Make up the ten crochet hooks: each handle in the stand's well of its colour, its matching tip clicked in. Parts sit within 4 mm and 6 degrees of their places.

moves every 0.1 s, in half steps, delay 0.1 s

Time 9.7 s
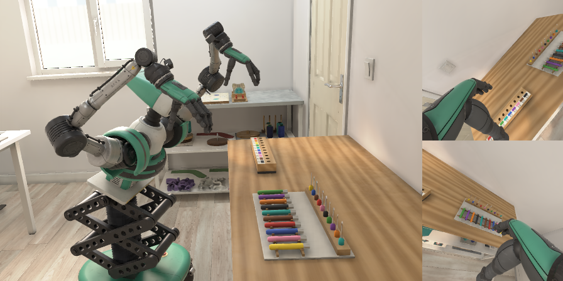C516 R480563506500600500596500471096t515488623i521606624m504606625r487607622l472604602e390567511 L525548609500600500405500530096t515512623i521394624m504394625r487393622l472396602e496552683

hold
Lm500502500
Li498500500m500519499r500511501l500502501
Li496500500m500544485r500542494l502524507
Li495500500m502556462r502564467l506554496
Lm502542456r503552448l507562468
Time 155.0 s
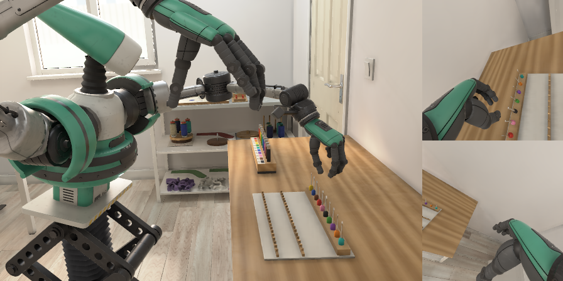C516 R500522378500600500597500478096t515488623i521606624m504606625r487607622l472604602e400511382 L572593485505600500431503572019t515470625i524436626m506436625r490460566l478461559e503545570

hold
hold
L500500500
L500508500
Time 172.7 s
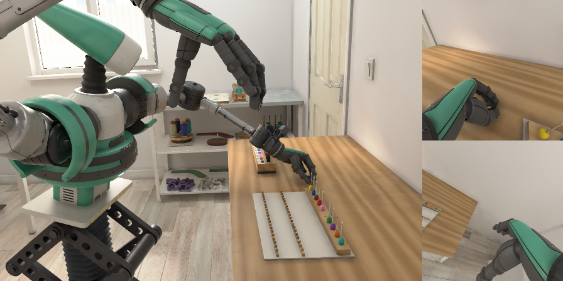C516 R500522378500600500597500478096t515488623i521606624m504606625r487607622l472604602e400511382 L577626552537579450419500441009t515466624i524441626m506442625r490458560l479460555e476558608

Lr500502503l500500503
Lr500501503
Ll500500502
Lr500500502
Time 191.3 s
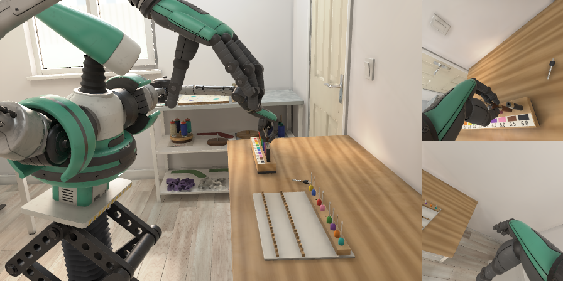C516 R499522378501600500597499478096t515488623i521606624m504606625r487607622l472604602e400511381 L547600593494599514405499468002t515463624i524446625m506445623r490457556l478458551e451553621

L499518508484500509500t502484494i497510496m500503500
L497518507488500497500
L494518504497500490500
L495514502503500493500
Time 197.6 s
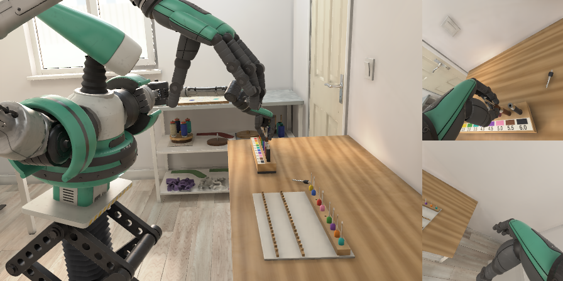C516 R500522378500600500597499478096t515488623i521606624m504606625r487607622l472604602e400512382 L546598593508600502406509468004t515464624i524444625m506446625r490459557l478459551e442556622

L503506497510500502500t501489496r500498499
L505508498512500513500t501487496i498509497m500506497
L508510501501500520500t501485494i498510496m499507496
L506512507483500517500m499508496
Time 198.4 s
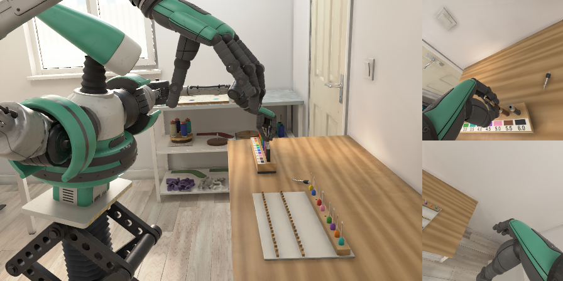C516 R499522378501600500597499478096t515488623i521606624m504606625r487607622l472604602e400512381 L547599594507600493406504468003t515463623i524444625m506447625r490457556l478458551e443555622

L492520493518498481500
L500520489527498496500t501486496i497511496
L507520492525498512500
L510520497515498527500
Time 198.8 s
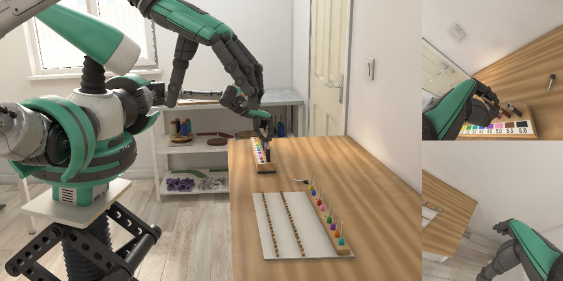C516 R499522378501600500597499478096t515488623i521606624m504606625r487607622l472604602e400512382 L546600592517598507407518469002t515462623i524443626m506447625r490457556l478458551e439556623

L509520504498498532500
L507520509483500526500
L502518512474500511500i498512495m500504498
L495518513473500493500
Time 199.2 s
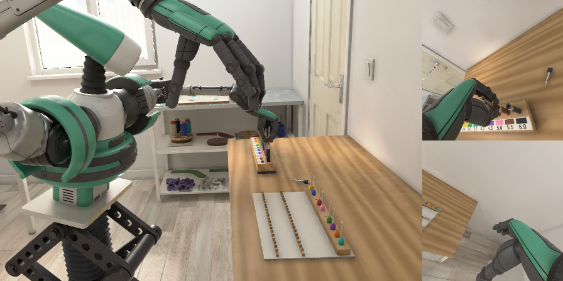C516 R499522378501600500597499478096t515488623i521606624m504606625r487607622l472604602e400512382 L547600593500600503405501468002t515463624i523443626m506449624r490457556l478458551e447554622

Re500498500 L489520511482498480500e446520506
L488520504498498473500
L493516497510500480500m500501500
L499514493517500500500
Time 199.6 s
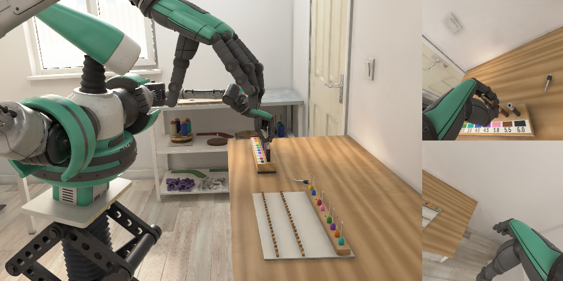C516 R499521378501600500597499478096t515488623i521606624m504606625r487607622l472604602e400511382 L546601593515599495406513468001t514463624i524443625m506450623r490457556l478458551e439557623

L504514495516498515500
L507512499509498521500
L506508502504500521500
L504502501504500517500
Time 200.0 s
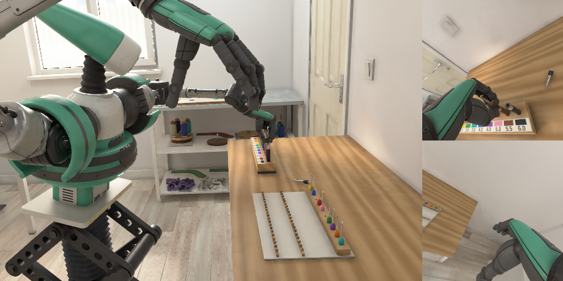C516 R499522378500600500597499478096t515488623i521606624m504606625r487607622l472604602e400511382 L547601592507600504406508468001t514462624i524443625m506449624r490457556l478458551e443556622

L501500503504500510500
Lt502486495i497513495
hold
hold
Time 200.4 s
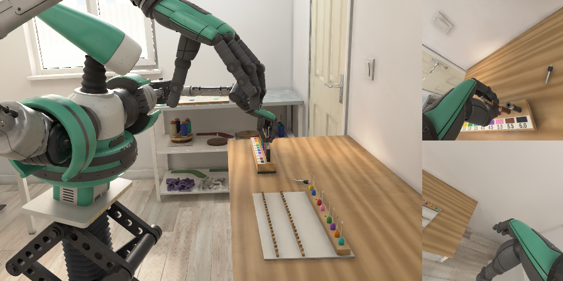C516 R500522378500600500597500478096t515488623i521606624m504606625r487607622l472604602e400511381 L547601593501600506405503469001t514462624i524443625m506449624r490457556l478458551e447554622

Lt501493498i498507498m500501500
L500502500t500501500i499500500m500501500
Li500499500m500499500
Lt500502500i500499500m500498500
Lt500501500i500498500m500496500
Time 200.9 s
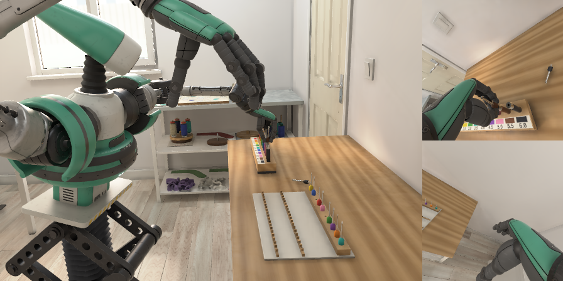C516 R500521378500600500597499478096t515488623i521606624m504606625r487607622l472604602e400511382 L547601593501600506405503468004t514464624i524442626m505449624r490457556l478458551e447554622

Lt500502499i500498499m500496500
Lt500508500i500493499m500488501r500502504l500502503
Lt501507500i500494499r500501504
Lt501504501i500496500m501492501r500502507l501502506
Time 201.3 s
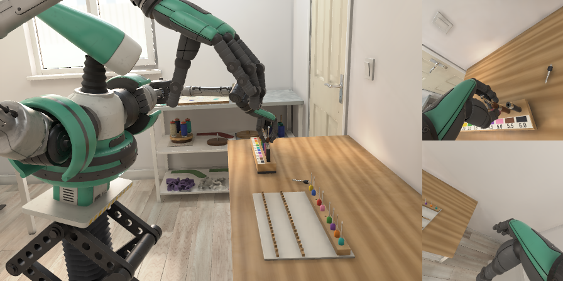C516 R500521378500600500597500478096t515488623i521606624m504606625r487607622l472604602e400511382 L547601593501600506405503468011t514467623i524439625m505444624r490457556l478458551e447554622

Lm501497501l500500504
Lr500500504l501500503
Lm500499500r500500502l500500502
L500496500498500499500r500500502
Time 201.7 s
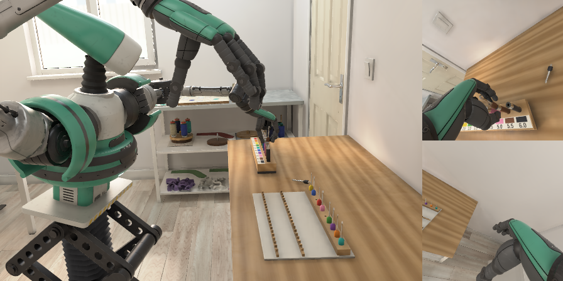C516 R500521378500600500597500478096t515488623i521606624m504606625r487607622l472604602e400511382 L547601593501600506405503468021t515471624i524434625m506435625r490459563l478460557e447554622

L497492501497500497500l500500502
L497490501496500494500r500500502
L497488501494500493500r500501501
L497490501l501501501
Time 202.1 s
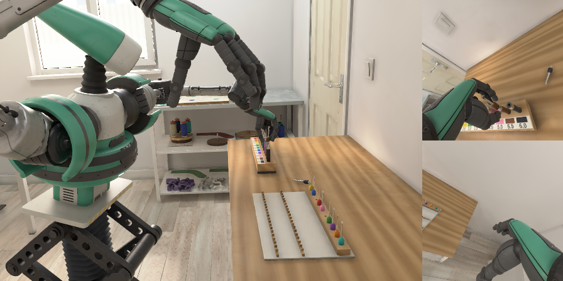C516 R500522378500600500597500478096t515488623i521606624m504606625r487607622l472604602e400511381 L546600593502600505405504468021t515471624i524435625m506435625r490459565l478460559e445555622

hold
hold
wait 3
L501498498
L504498495500498500500
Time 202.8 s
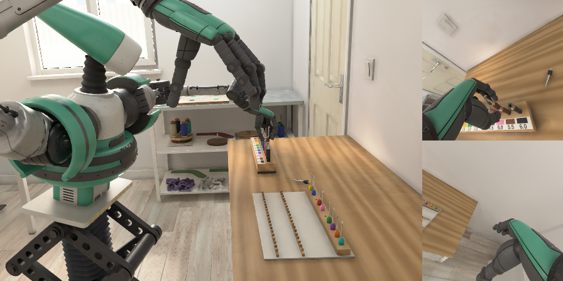C516 R500522378500600500597500478096t515488623i521606624m504606625r487607622l472604602e400511382 L546598593505600502405505468021t515471624i524435625m506435625r490460566l479461560e444555622

hold
hold
L500498500
hold
hold
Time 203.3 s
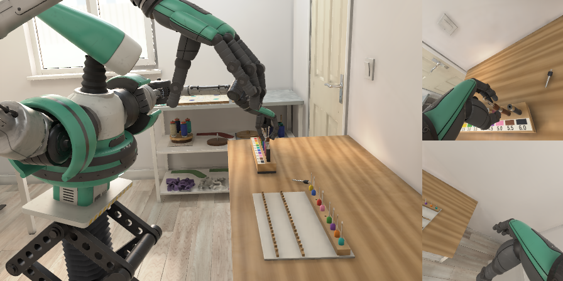C516 R500522378500600500597500478096t515488623i521606624m504606625r487607622l472604602e400511381 L547598592505600503406505467021t515471624i524435625m506435625r490460566l479461560e445555622

hold
Lt500495500i500504500m500504500
hold
Lt500495500i499504500m500504500
Lt500495500i499505500m500505500
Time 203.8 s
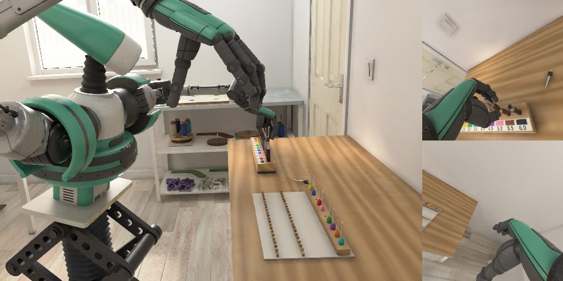C516 R500522378500600500597500478096t515488623i521606624m504606625r487607622l472604602e400511382 L547598592505600502406505468014t515467624i524438625m506438625r490460566l479461560e445555622

Lt500496500
Lt500496500i500505500m500505500
Lt499500500i500505500m500501500
Li500505500m500499500
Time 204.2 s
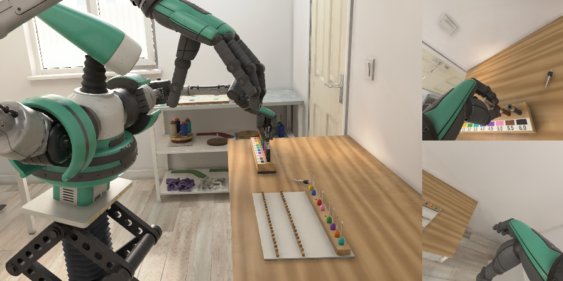C516 R500522378500600500597500478096t515488623i521606624m504606625r487607622l472604602e400511382 L547598592505600502406505468007t515464625i524442626m506442626r490460566l479461560e445555622

Lt500494498i500501499m500502499
Lt502486496i499502498m500505498r500499498l500500498
Lt502484495i499503498m500507497r500500497
Lt502487496i499505498l501500497
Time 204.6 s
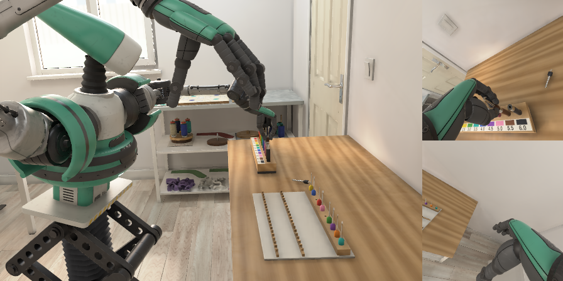C516 R500522378500600500597500478096t515488623i521606624m504606625r487607622l472604602e400511382 L547598592505600502406505468005t515463624i524444625m506442625r490460566l479461559e445555622

Lt501489496r500500497
Lm499508497r500500497l501499497
L497502501498500499500t501488496r500500497
L495502502498500495500
L494502504499500493500r500500497l500500498
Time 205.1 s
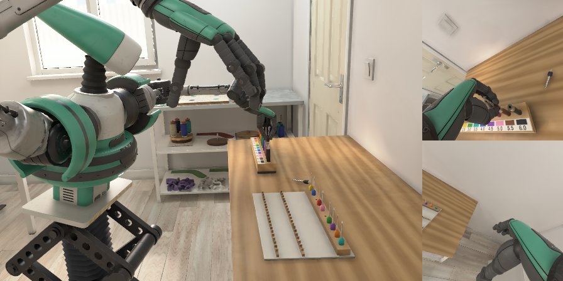C516 R500522378500600500597500478096t515488623i521606624m504606625r487607622l472604602e400511382 L547598592505600502406505468003t515461624i524444625m506442625r490460561l479461555e445555622

Lt501486495i499505498m500508496l500500498
Lt502485494i498506498m500509496r500499497l500500498
L500502500t502484494i498507498l500499498
Lm499510495
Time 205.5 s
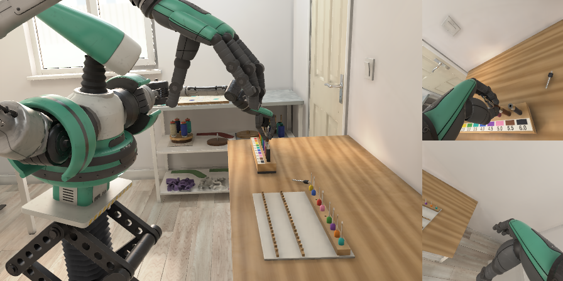C516 R499521378500600500597499478096t515488623i521606624m504606625r487607622l472604602e400511382 L546598593508600501406508468002t515461624i524445625m506442625r491460559l479460553e442555622

L500504500503500499500r499499499
L498506499508500497500
L501508498512500503500r499499499l500499499
L505510498511500515500
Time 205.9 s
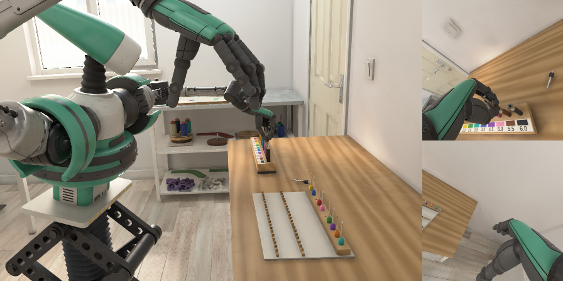C516 R500522378500600500597499478096t515488623i521606624m504606625r487607622l472604602e400511382 L546598593510599505406511468002t516461624i523445625m506443625r490459557l479459551e442555622

L506512500501500520500
L504514506484498517500t501485494r500498499
L500516511474498505500
L493520512474500490500
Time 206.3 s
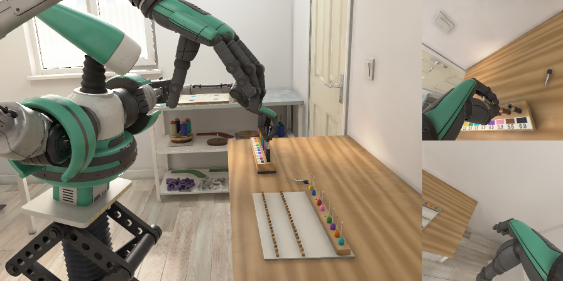C516 R500522378500600500597499478096t515488623i521606624m504606625r487607622l472604602e400511381 L547598592500600501405500467002t516461624i523445625m505443625r490457556l478458551e447554622

L490522509487500478500
L488524502504498474500e454518503
L491524494517498483500t501484494m500508497e478510500
L497524492527498498500e512498498
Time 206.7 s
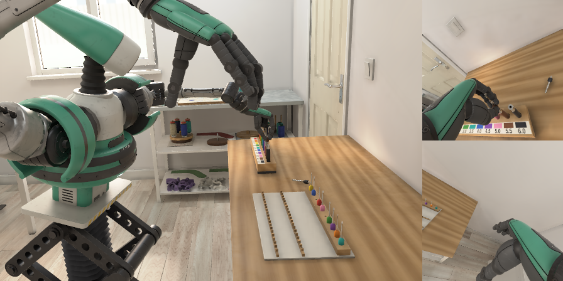C516 R499522378501600500597499478096t515488623i521606624m504606625r487607622l472604602e400512382 L546599593517598497407515467002t516460623i523444625m505443625r490457555l478458551e438556623

L505524493526498515500e539490494
L507526499515498527500
L509526506498498532500
L507526509482500529500
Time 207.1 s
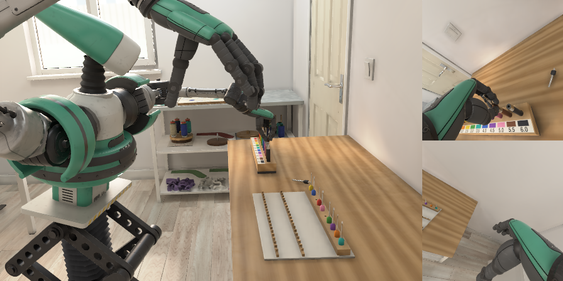C516 R499521378501600500597499478096t515488623i521606624m504606625r487607622l472604602e400511382 L547599592508599511406511468002t516460623i524444625m505442625r490457555l478458551e444555622

L501526513473500515500
L495520513473500493500
L489520511482498480500
L488520504498498473500
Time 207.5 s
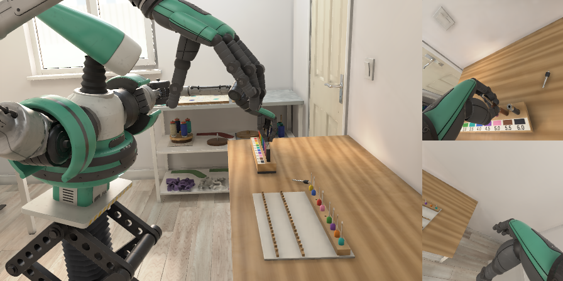C516 R499522378500600500597499478096t515488623i521606624m504606625r487607622l472604602e400511381 L547600593505600494405503468002t517460623i524444625m505442625r490457555l478458551e444555622

L492520499511498483500
L498518495517500500500
L504516495514500514500
L507514499507500520500
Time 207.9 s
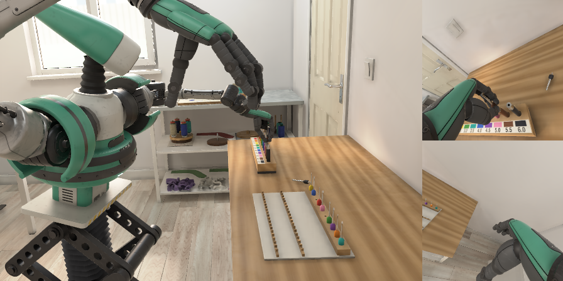C516 R499521378501600500597499478096t515488623i521606624m504606625r487607622l472604602e400511382 L546600592514599502406514468001t517460623i524444625m505442625r490457555l478458551e439556623

L506512502504498521500
L503506503506498517500
L501504503504500512500
hold
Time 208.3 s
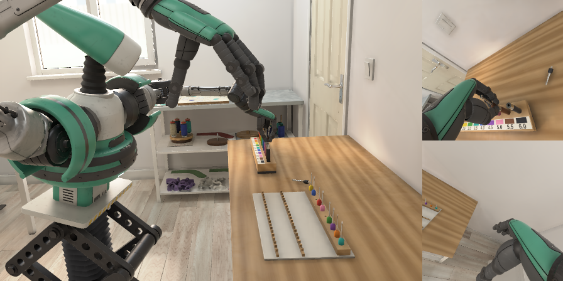C516 R499522378500600500597499478096t515488623i521606624m504606625r487607622l472604602e400511382 L546600593502600506405504468002t517460623i524444625m505442625r490457555l478458551e446555622

hold
hold
Lt500493498i499504499m500505498
L500504500t500499500i500501500m500501500
L500502500t500501500i500499500m500499500
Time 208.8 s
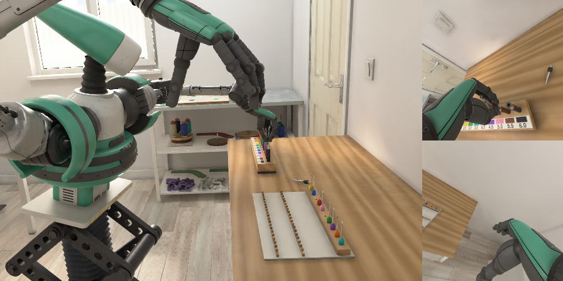C516 R499521378501600500597499478096t515488623i521606624m504606625r487607622l472604602e400511382 L546600593501600506405503468002t517460624i524444625m505442625r490457555l478458551e447554622

L499502502t500501500i500498500m500498500
L499498502498500499500t500502500i500498500m500497500
L499492502495500496500t500502500i500497500m500497500
L499488502496500494500t499508500i500492500m500493500r500502504l500501503
L497488503496500494500t498508500i500493500m501495500r500501503
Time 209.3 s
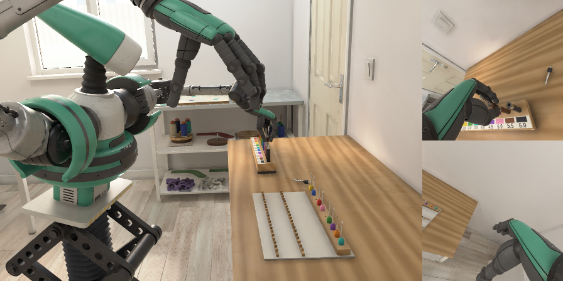C516 R500522378500600500597500478096t515488623i521606624m504606625r487607622l472604602e400511382 L546599593502600504405503468008t517463624i524441626m505438626r490457555l478458551e446554622

Lm501498500r500502507l501502506
L500498500i500499500r500501504l500501503
hold
Lr500500502l500500502
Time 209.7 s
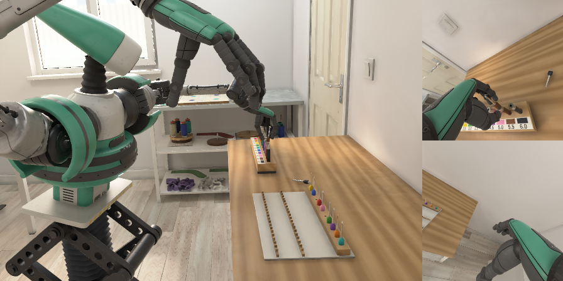C516 R500521378500600500597499478096t515488623i521606624m504606625r487607622l472604602e400511382 L546598593504600502405505468021t516471624i524434626m506434626r490459562l478460556e444555622

Lr500500502
Lr500500502
Lr500500502l501500502
Lr500500502
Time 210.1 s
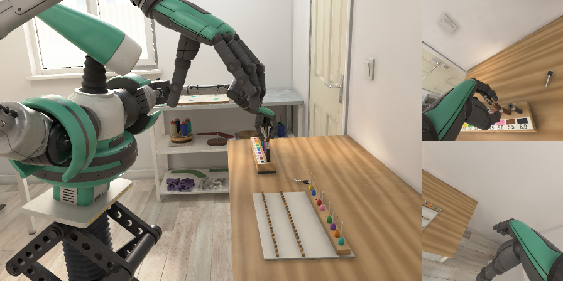C516 R500521378500600500597500478096t515488623i521606624m504606625r487607622l472604602e400511382 L546598593504600502405505468021t515471624i524435626m506435626r490459564l478460558e444555622

hold
L500500500499500502500r500501501
L503498497504500512500
L506498496509500521500
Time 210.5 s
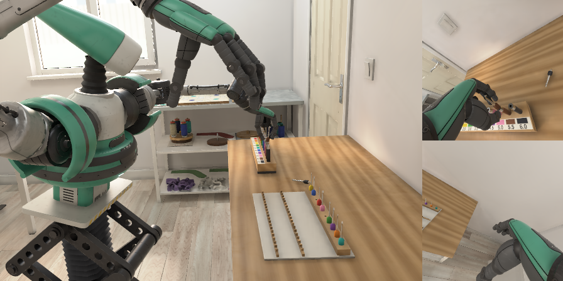C516 R500522378500600500597500478096t515488623i521606624m504606625r487607622l472604602e400511382 L546598593504600502405504468021t515471624i524435626m506435626r490459566l479460559e444555622

L506498496509500516500
hold
hold
hold
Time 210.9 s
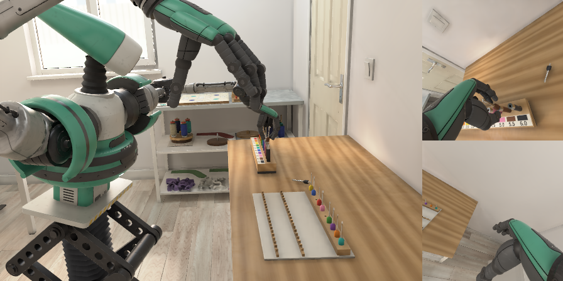C516 R500522378500600500597500478096t515488623i521606624m504606625r487607622l472604602e400511382 L547598592494600507405496468021t515471624i524435626m506435626r490460566l479460559e451553621

hold
Lt500498501i500504500m500503500
Lt500496501i500506500m500505500
Lt500496500i500506500m500505500
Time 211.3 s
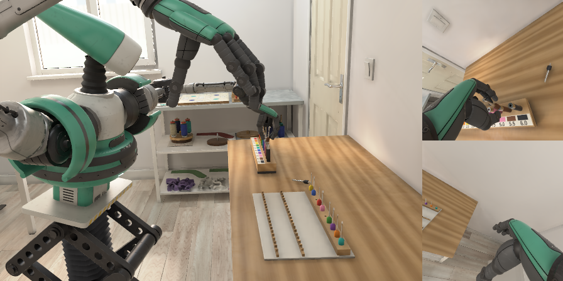C516 R500522378500600500597499478096t515488623i521606624m504606625r487607622l472604602e400511382 L547597593494600507405496468020t515471624i524435626m506435626r490460566l479460559e451553621

Lt500494500i500506500m500506500
Lt499494500i500506500m500506500
Li500506500m500506500
Lt500494500i500507500m500506500
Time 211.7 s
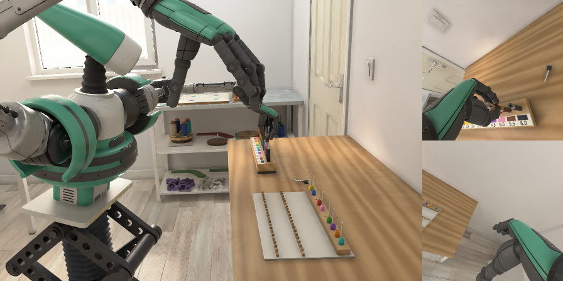C516 R500522378500600500597500478096t515488623i521606624m504606625r487607622l472604602e400511382 L547597593494600507405496468007t515465625i524443626m506442626r490460566l479460559e451553621

Lt501494498i499503499m500502499
Lt501491496i499503498m500503497r500499498l500500499
Lt501488496i499504498m500507497l500500498
Li499506498r500500497
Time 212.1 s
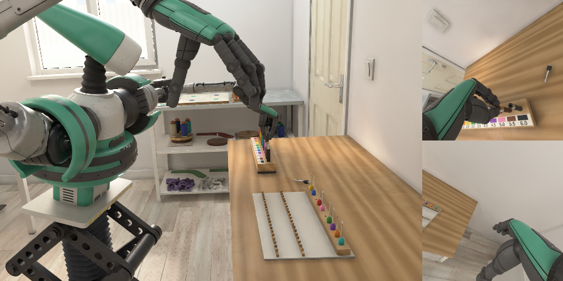C516 R500522378500600500597500478096t515488623i521606624m504606625r487607622l472604602e400511382 L547597592494600507405496468002t515462625i524447626m506444626r490460566l479460559e451553621

Lr500500498l500500498
hold
L497504501496500494500
L495504502494500489500i499502500m499508496r500499499
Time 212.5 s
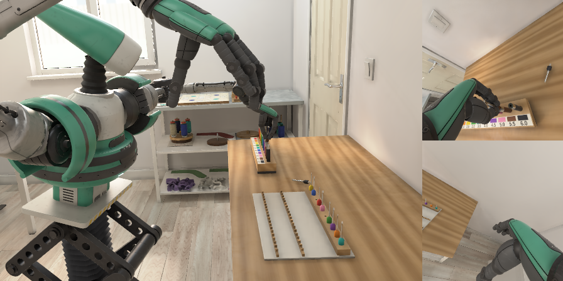C516 R500522378500600500597499478096t515488623i521606624m504606625r487607622l472604602e400511382 L547597592494600507405496468000t515461624i524449625m507445627r490460563l478460557e451553621

L492506503493500486500
L494506504493500486500
L495506502495500491500
hold
